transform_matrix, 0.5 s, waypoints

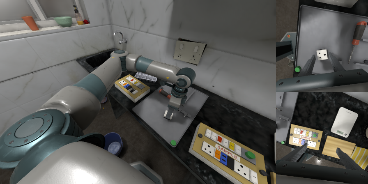R 440 -383 1090, 0 0 -100, 0 -100 0, 128. L 488 53 899, 0 0 -100, 100 9 0, 58. Base. Camera 123 43 1388, 59 39 -71, 55 -84 0
right matrix: 1.000 0.000 -0.003 0.440 0.000 -1.000 0.000 -0.383 -0.003 0.000 -1.000 1.090; gripper: 0.128
left matrix: -0.094 0.996 -0.001 0.488 0.996 0.094 0.003 0.053 0.003 0.000 -1.000 0.899; gripper: 0.058
base: 0.000 0.000 0.000

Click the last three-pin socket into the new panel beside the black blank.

right matrix: 1.000 0.000 -0.002 0.440 0.000 -1.000 -0.001 -0.383 -0.002 0.001 -1.000 1.089
left matrix: -0.094 0.996 0.002 0.489 0.996 0.094 -0.003 0.053 -0.003 0.002 -1.000 0.879
